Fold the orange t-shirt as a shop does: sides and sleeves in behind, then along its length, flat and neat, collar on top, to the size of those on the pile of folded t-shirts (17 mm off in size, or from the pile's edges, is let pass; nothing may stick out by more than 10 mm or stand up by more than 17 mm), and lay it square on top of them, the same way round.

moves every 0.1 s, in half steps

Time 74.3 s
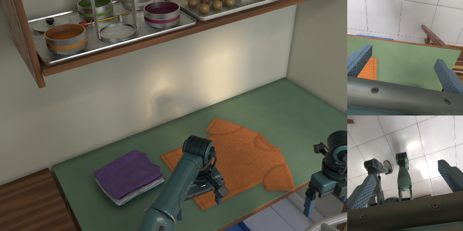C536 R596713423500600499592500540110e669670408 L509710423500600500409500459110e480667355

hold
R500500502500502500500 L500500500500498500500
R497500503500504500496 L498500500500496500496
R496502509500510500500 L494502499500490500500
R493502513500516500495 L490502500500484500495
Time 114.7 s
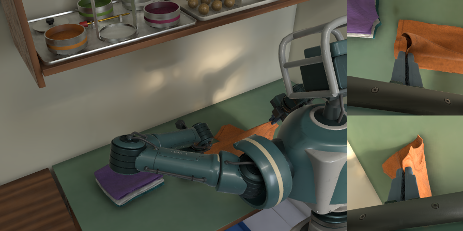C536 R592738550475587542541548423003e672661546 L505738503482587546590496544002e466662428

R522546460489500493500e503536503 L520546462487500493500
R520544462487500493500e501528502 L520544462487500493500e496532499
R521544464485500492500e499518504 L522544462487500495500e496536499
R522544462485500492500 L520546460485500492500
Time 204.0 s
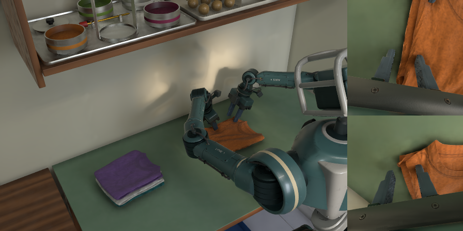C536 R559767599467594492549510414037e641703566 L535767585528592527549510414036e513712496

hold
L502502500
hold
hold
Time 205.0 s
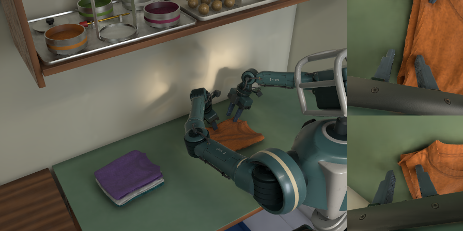C536 R558767599467594492550510414037e640704566 L535767586528592527549510413036e514712496

R496502509 L496500509
R496502509 L496502509
R495502511 L495502511
R495502511 L495500511
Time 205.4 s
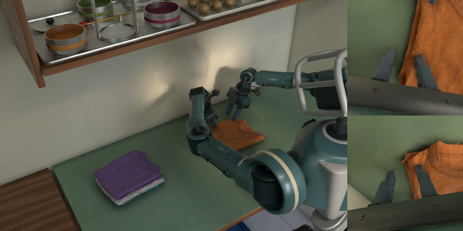C536 R557767601467594492549510414037e638704565 L534767588528592527549510413036e516712498

R496502509 L494500509
R496502507 L496502507
R497502505 L497502505
hold
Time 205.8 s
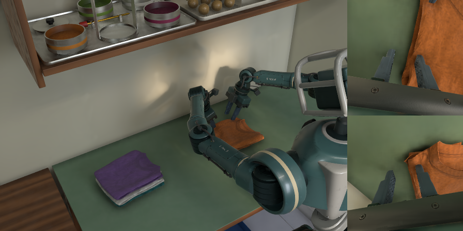C536 R557767603467594492549510414037e636704564 L533767589528592527549510413036e518711499

hold
hold
hold
L500502502
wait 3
R500496502 L500496502
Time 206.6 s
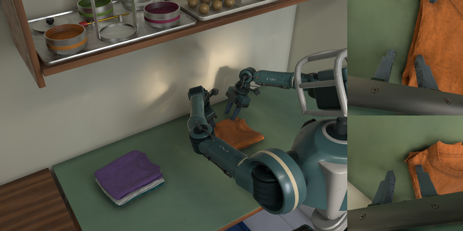C536 R557767603467594492549510414037e636704564 L533767589528592527549510413036e519711500

R500490502 L500490500
R498482501 L500480500
R498474500500498500500 L500472500500498500500
R501466496500496500500 L500466500
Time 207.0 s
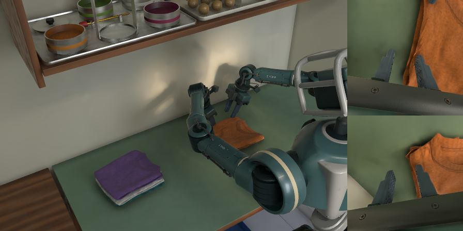C536 R557763603467594492550510414037e636703564 L533762589528592527550510414036e518710499

R501460494502494499500 L500464500498494500500
R504460493505490497500 L500460500496490499500
R503460488505486495500 L502458500496486499500
R505462487506482493500 L502462499494482499500
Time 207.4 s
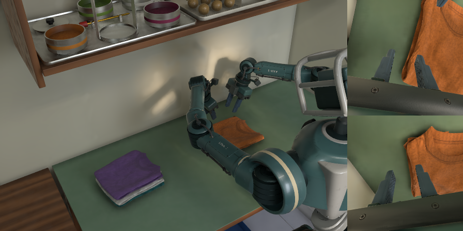C536 R557754601470595493557512419037e637698565 L533754589527593527557508418036e517705499

R506466483508478494500 L500468498492478498500
R509474480508474492500 L500474500491474496500
R510480476511470490500 L500480500491470496500
R509488471511468490500 L500488500490468498500
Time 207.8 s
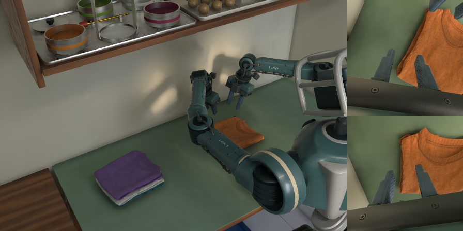C536 R559749596477597494573513433037e638693565 L533749589524594526572501431036e517702500

R510496469511468490500 L500496500490468498500
R510500469511468490500 L506500501490468498500
R512500468511468488500 L508502500490468498500
R513500466511470488500 L515500499491468496500
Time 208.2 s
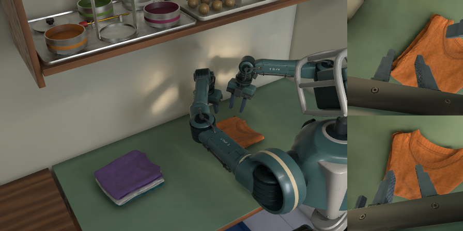C536 R562749589486599498587512453037e640691565 L534749589519595524586495450036e519700501

R513500466511470490500 L518500500491468496500
R512500468511468490500 L522500501490468498500
R512500468511468490500 L524500502490470498500
R510500467511468490500 L527500500491470496500
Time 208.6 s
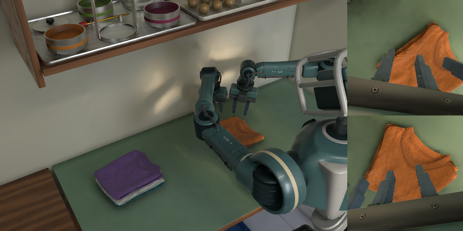C536 R564749582492600504597509476037e642688565 L539749590517596522595490472036e522699503

R510500467511468490500 L527500500491468496500
R512502468511468490500 L529500501490468498500
R513502466511468488500 L529500501490468498500
R509500465511468490500 L534500502490468498500
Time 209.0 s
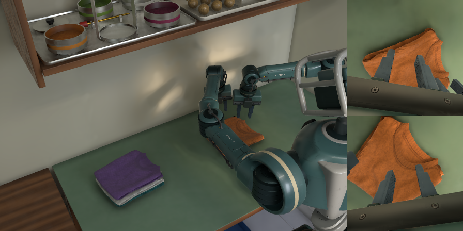C536 R568749577497599511600503497037e644686566 L543749589514597519599486495036e526699505

R501498461511466490500e493476494 L540500504490468498500
R498500456511462488500e483480494 L548498506488468497500
R510500467514466485500e489484495 L529500501488466499500
R509500471512468486500 L527502500490466498500
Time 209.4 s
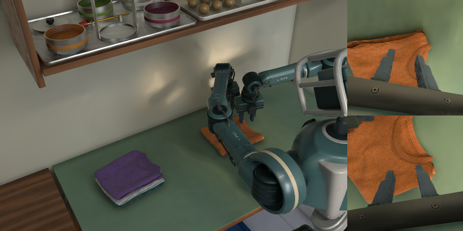C536 R569749569501598519597495522037e643683565 L551749590513598515597484520036e533698508

R508500477511470490500 L525502500490468498500
R509500482510474492500 L524500502490474498500
R508500483508478492500 L522500501492478498500
R506500485506482493500 L518500500494482499500
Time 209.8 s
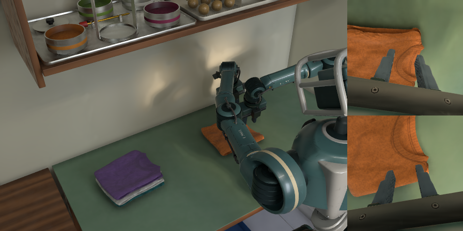C536 R571749565502596526591487539037e642681564 L556749591512599511591484539036e541697510

R503500486505484495500 L512500501496484499500
R502500492503490497500 L508500500498490500500
R501500496502494499500 L504500501498494500500
L502500500
